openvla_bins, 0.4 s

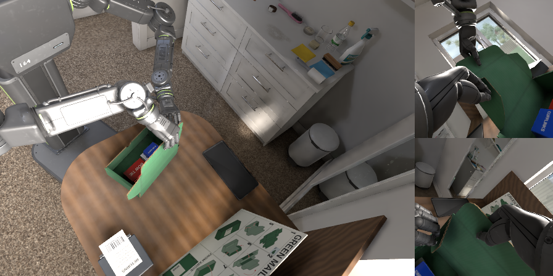R -117 6 725, -9 53 85, 93 35 -12, 0, tips 14 33 104, 18 43 106, 5 41 105, -10 39 102, -23 40 92. L -141 -21 830, 6 97 25, -34 -22 92, 0, tips 12 -36 105, 17 -43 105, 3 -41 105, -11 -42 102, -23 -44 92. Base. Camera 888, 22 -47 -86

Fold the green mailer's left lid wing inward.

128 128 128 128 128 128 0 127 127 129 128 128 128 128 127 127 128 128 128 128 128 128 129 142 121 140 101 81 0 128 129 128 128 127 129 128 128 128 128 128 128 128 128 128 128 128 128
